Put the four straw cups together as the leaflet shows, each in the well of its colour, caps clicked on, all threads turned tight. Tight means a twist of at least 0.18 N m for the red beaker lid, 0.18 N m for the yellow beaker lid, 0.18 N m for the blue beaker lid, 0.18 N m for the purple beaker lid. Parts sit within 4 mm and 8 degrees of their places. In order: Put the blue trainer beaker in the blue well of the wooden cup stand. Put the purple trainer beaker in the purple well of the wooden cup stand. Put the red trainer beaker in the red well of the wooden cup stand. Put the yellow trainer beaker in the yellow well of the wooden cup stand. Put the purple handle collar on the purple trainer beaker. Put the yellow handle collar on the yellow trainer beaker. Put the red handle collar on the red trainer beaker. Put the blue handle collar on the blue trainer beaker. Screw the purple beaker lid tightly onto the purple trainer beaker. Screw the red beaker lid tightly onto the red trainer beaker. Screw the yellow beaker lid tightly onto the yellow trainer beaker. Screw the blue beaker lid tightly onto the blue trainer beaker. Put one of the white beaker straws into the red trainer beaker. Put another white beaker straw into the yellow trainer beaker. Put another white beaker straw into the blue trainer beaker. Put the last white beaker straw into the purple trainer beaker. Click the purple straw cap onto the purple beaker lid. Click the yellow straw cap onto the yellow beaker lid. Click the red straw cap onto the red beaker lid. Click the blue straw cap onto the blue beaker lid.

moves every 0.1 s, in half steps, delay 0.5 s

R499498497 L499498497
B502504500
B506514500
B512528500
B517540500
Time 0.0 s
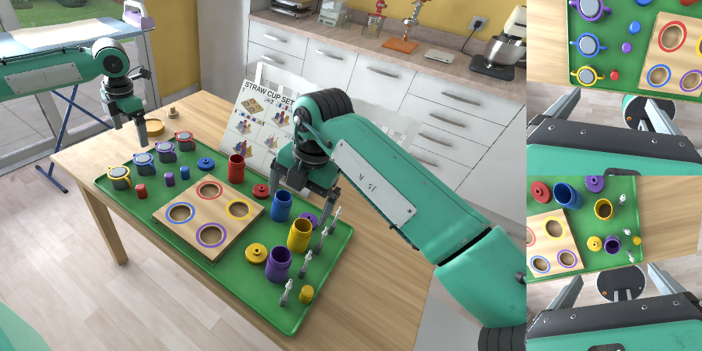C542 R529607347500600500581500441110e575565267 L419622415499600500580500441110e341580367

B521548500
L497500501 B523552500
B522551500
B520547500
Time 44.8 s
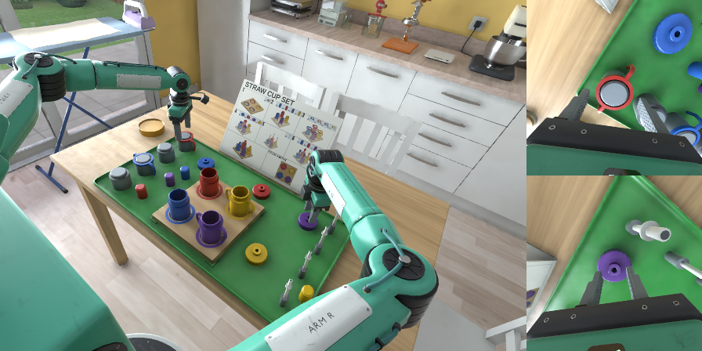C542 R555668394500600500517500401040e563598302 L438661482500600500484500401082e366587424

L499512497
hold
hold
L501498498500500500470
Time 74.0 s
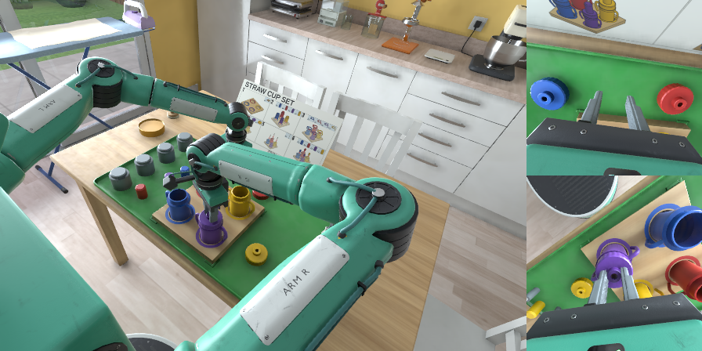C542 R480651372500600500444500583040e550575315 L492669443500600500580500440040e406585420

R499496497502496501500 L503498495
R499482497502476501500 L518496483
R504468498500450500500 L537494470e541500486
R518462491500424500500 L557488454e558498478
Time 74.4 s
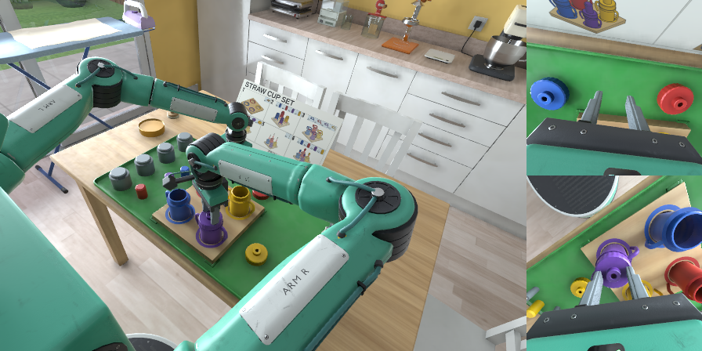C542 R480651372500600500444500583040e550575315 L492669443500600500580500440040e406585420

R534466485500404500500 L572484442e569502472
R551490478500396500500 L578486437e574510468
R559512477500394500500 L576492440e574514465
R562526476500394500500 L555508457e558516471
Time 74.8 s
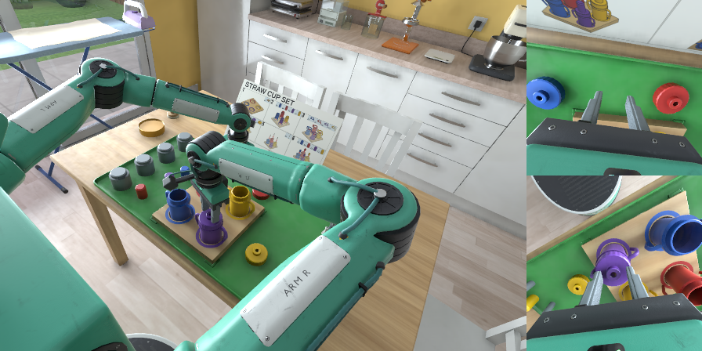C542 R481648372500600500429500570040e550574314 L496669440500600499580499440040e410585419

R557532476500392500500 L529518474e538520482
R553538478500394500500 L511514488
R552540480501394498500e527532460
R549542480501394498500e523528462
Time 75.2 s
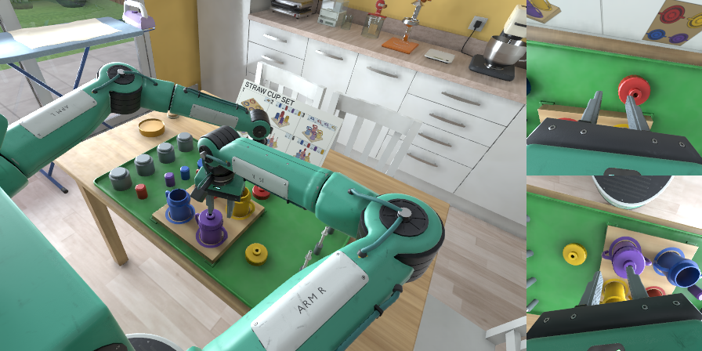C542 R491645369500600500400500501040e558578306 L513666428500600500580500440040e424585412

R547544481500396500500e522534464
R540548483498400499500e515532474
R533548486498408499500e511526481
R520540492500428500500
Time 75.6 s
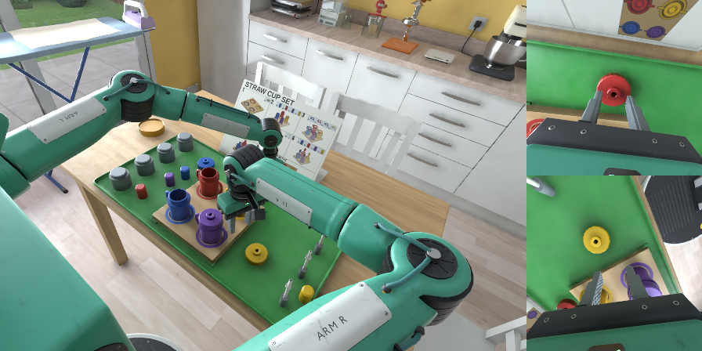C542 R504653364500600500431500427040e565585296 L517669424500600500580500440040e428587410

R509528497500448500500
R501516498501472498500
R498504499501490498500
R497498498500498500500
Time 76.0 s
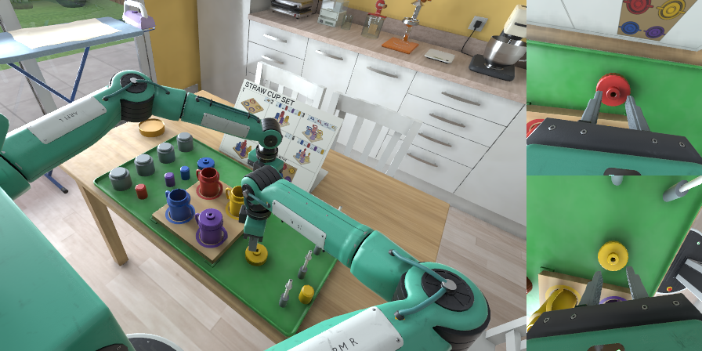C542 R513664361500600499500499400040e569591289 L517669424500600500580500440040e428587410

hold
L497500501
L497512501
L498522503
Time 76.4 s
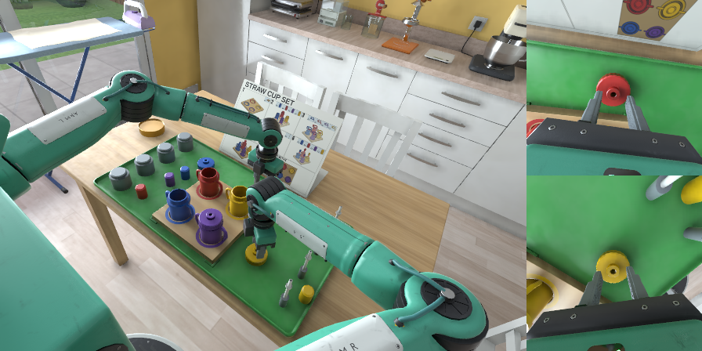C542 R514668360500600500525500403040e569594288 L517669424500600500580500440040e428587410

L499520502
L498510499
L497502498
L497498498500500500460
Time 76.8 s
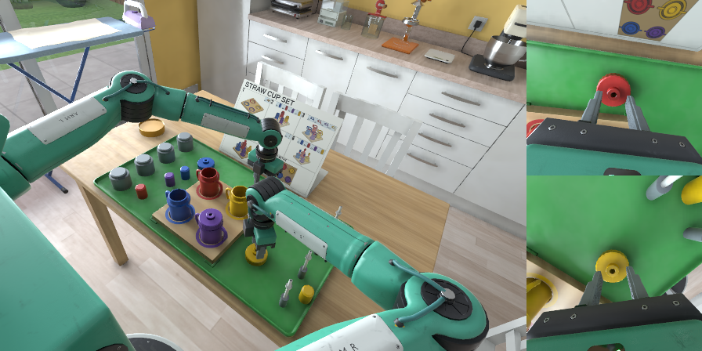C542 R514668360500600500525500403040e569594288 L517671425500600500580500440040e428588410

hold
hold
hold
hold
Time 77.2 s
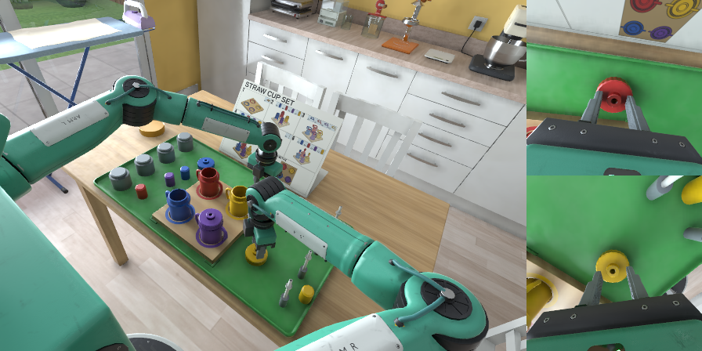C542 R514668360500600500525500403040e569594288 L517674425500600500580500440040e429590410

hold
L497494498500498500500
L489474498500480500500
L478450497500458500500e481464507
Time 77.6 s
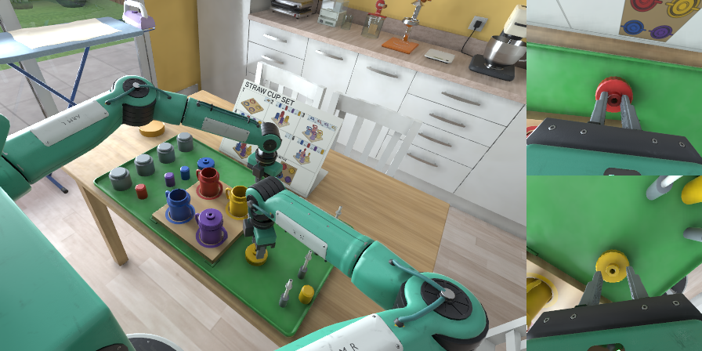C542 R514668360500600500525500403040e569594288 L517674425500600500580500440022e429590410

L454430493500436500500e458436513
L432420490499420502500
L418424489499414502500
L410432490499412502500e419430513
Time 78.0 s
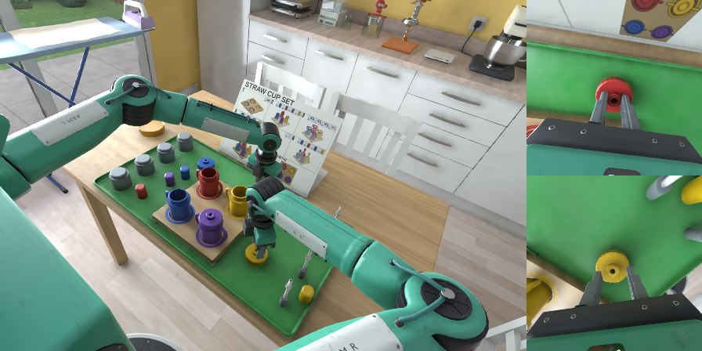C542 R514668360500600500525500403040e569594288 L516670425500600500586500449022e428588411

L404440489499412502500e416432507
L401446487499412502500e414438503
L404462486497418501500e418450500
L410476488497424501500e420472504
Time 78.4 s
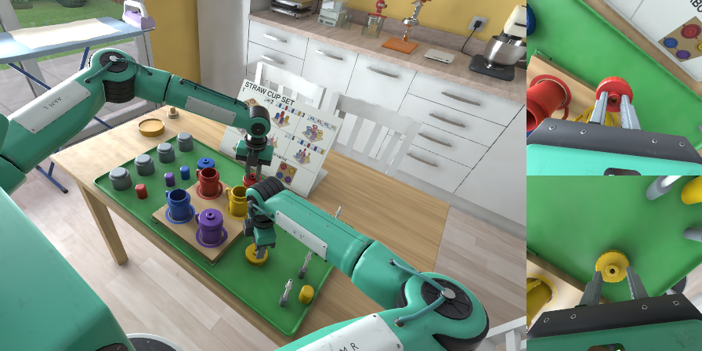C542 R514668360500600500525500403040e569594288 L503656423500600501600500499022e414573414

L432500490499438502500e440504510
L458518494499456502500e469516510
L481516497499478502500
hold
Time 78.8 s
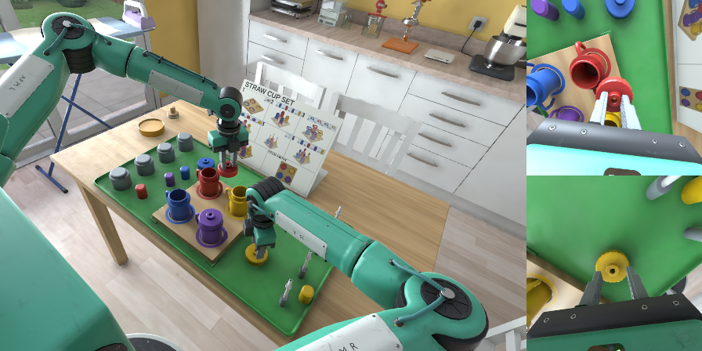C542 R514668360500600500525500403040e569594288 L482645420501600500580499560022e394558415

hold
hold
L495504504491498482500
L490506508481498468500
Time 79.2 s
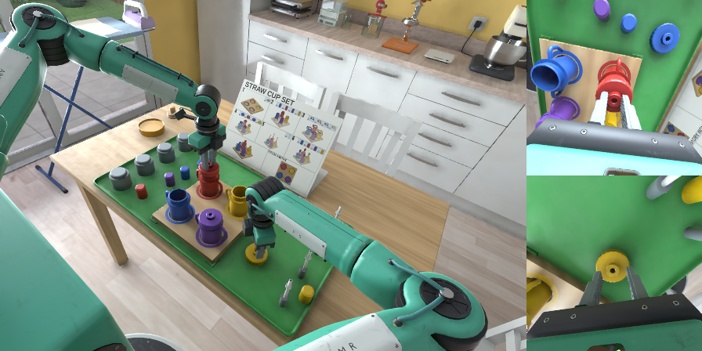C542 R514668360500600500524500403040e569594288 L472646419500600499554501584022e385558416

R497498501 L488504507485500476500
L497500501
L511498491
L515500488503500507500
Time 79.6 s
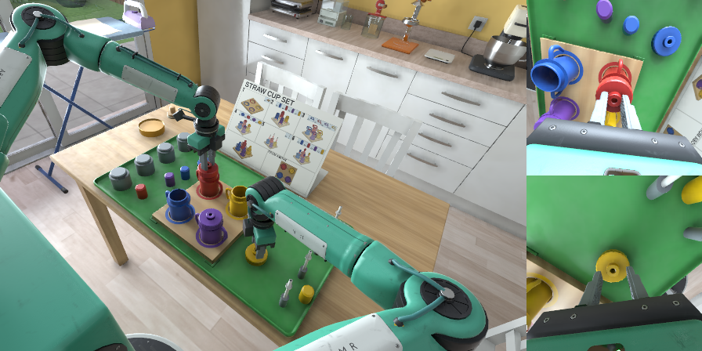C542 R514668360500600500525500403040e569594288 L472647419508600495554500584022e381560417

L507512493511500519500
L498522499520504528500e574474487
L497516501516522520500e552486491
L497508498506546506500e519508501
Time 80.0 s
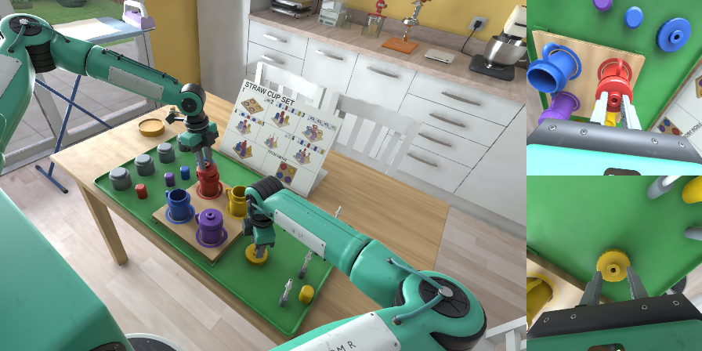C542 R514668360500600500525500403040e569594288 L471648419516598490554500584022e374565419

L497506501500572500500e500520507
L497506501500592500500
L497506501501602498500
L497506501501604498500e496526509
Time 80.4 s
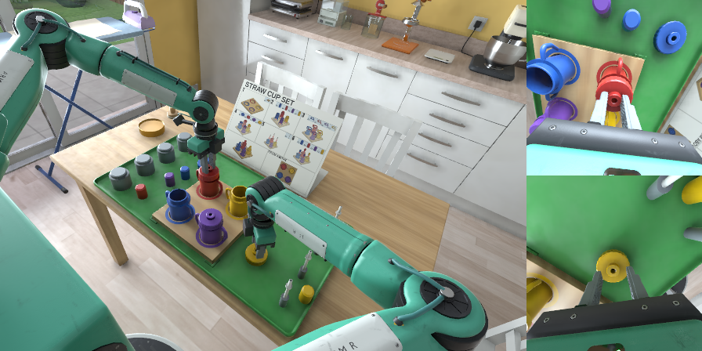C542 R514668360500600500525500403040e569594288 L473650419500600500563500577022e386560417

L497508501501604498500
L500508500501604498500e499524509
L500506500501604498500e500520507
L498508499501602498500
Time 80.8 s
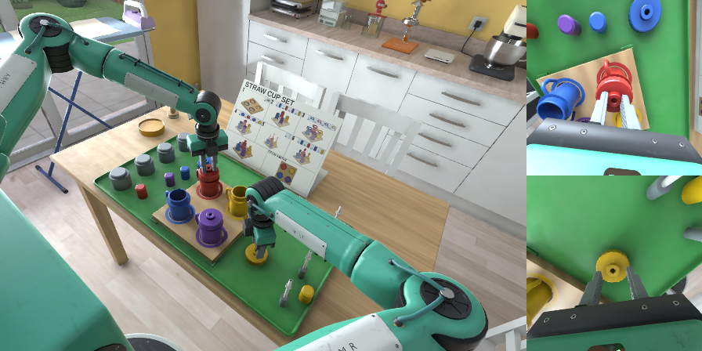C542 R514668360500600500525500403040e569594288 L472650419500600500596500528022e384565419

L498508499501602498500
L498508499498604499500e497524508
L498508499498604499500e499516504
L498508499501604498500e497518505
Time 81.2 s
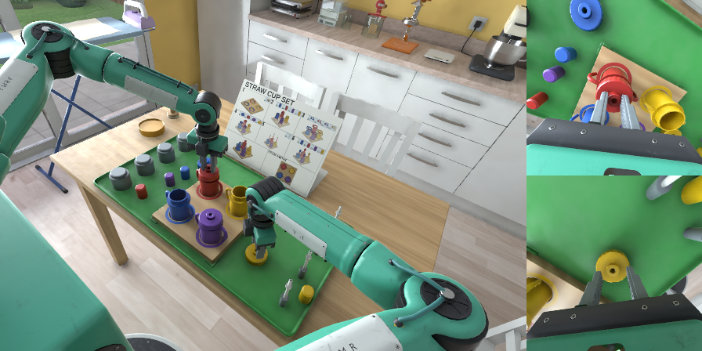C542 R514668360500600500525500403040e569594288 L472650419500600500582501443022e384568420

L498508499501604498500e498524506
L498508499498604499500e498524506
L498508499498606499500e498522506
L498508499501604498500e497518505
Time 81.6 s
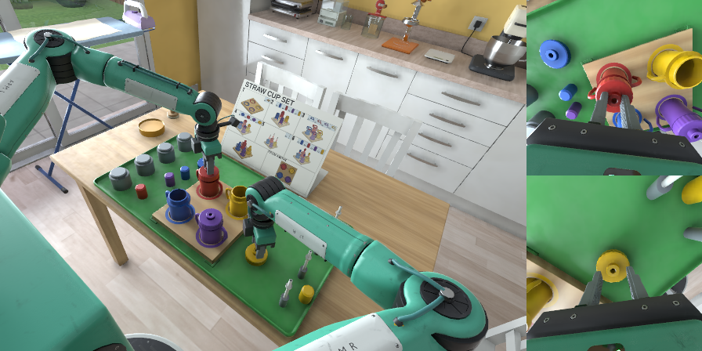C542 R514668360500600500525500403040e569594288 L472651419499600500527500404022e383572422

L498508499501604498500e499520504
L498508499498604499500e499522504
L498508499498604499500e499520504
L497508498501604498500e499518504
